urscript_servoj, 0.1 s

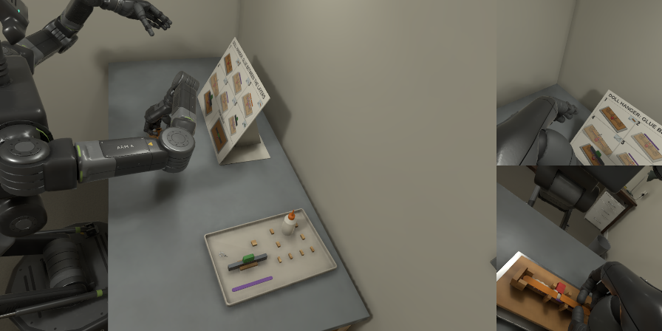R joints 86 6 -79 70 111 -97 -93, 432 47 29, 0 0 -100, -94 35 0, 0, tips 18 35 106, 19 55 108, 7 45 63, -10 42 56, -22 42 51. L joints 80 55 -31 121 59 -90 106, 542 229 330, 46 -65 -61, -78 -63 7, 96, tips 15 12 123, 21 -106 124, 4 -106 125, -13 -107 122, -28 -104 102. Torso joints 178. Base. Camera 151 -847 818, 44 55 -71, 84 -54 9
servoj([1.4923, 0.0996, -1.3863, 1.2248, 1.9306, -1.6933, -1.6254]) # right
rq_move(255) # right
set_thumb([0.018, 0.035, 0.106]) # right
set_index([0.019, 0.055, 0.108]) # right
set_middle([0.007, 0.045, 0.063]) # right
set_ring([-0.010, 0.042, 0.056]) # right
set_little([-0.022, 0.042, 0.051]) # right
servoj([1.3976, 0.9616, -0.5423, 2.1034, 1.0292, -1.5652, 1.8562]) # left
rq_move(0) # left
set_thumb([0.015, 0.012, 0.123]) # left
set_index([0.021, -0.106, 0.124]) # left
set_middle([0.004, -0.106, 0.125]) # left
set_ring([-0.013, -0.107, 0.122]) # left
set_little([-0.028, -0.104, 0.102]) # left
set_torso([0.178])
set_base([0.000, 0.000, 0.0000])

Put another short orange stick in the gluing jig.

servoj([1.4862, 0.0979, -1.3892, 1.2178, 1.9242, -1.6905, -1.6339]) # right
set_thumb([0.018, 0.042, 0.102]) # right
set_index([0.020, 0.049, 0.104]) # right
set_ring([-0.010, 0.043, 0.056]) # right
set_little([-0.022, 0.042, 0.050]) # right
set_base([0.000, 0.000, 0.0001])
